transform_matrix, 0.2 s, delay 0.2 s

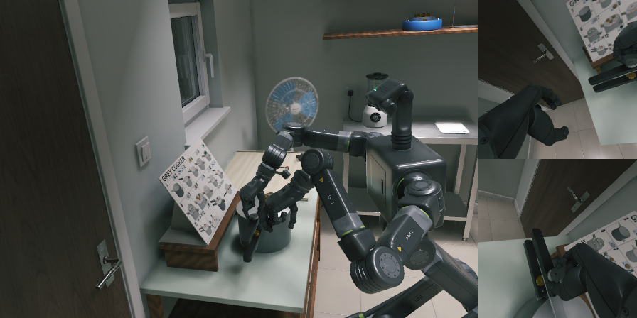R 531 22 202, -1 0 -100, 90 44 -1, 13, tips 14 27 124, 16 66 125, 6 44 64, -10 41 57, -21 40 52. L 459 261 303, -1 0 -100, -100 -3 1, 44, tips 15 -17 124, 24 -76 125, 6 -77 126, -10 -41 66, -21 -39 60. Base. Camera 546 1216 911, 2 -93 -38, -100 1 -7
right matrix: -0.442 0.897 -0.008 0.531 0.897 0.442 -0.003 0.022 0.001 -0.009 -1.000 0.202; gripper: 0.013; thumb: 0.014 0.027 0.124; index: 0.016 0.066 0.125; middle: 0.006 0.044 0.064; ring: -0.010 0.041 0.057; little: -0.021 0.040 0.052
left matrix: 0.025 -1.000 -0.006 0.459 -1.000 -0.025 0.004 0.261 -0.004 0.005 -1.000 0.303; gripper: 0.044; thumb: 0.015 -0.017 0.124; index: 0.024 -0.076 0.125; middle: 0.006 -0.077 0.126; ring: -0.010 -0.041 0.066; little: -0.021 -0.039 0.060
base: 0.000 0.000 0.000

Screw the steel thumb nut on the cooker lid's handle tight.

right matrix: 0.463 0.886 -0.009 0.532 0.886 -0.463 -0.001 0.023 -0.005 -0.008 -1.000 0.202; gripper: 0.000; thumb: 0.017 0.043 0.120; index: 0.017 0.053 0.122; middle: 0.006 0.045 0.063; ring: -0.010 0.042 0.056; little: -0.021 0.041 0.051
left matrix: 0.025 -1.000 -0.005 0.459 -1.000 -0.025 0.005 0.261 -0.005 0.005 -1.000 0.304; thumb: 0.015 -0.018 0.124; middle: 0.006 -0.076 0.126; little: -0.022 -0.039 0.060
